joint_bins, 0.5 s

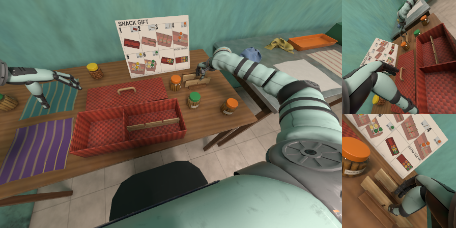R joints 51 67 -46 87 74 -61 50, 601 -364 74, 0 0 -100, 100 1 0, 26, tips 12 20 104, 18 58 106, 4 59 105. L joints 50 71 -17 118 121 -93 25, 450 222 252, 0 0 -100, -57 82 0, 81, tips 13 10 103, 18 -89 104, 3 -90 105. Torso joints 234. Base. Head -17 52. Camera 134 -22 543, 48 -18 -86, -29 -96 4

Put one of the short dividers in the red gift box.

121 122 126 124 118 138 125 83 128 128 128 128 128 128 128 128 128 128 128 128 128 128 128 128 255 128 128 128 128 128 128 128 128 128 128 128 128 128 128 128
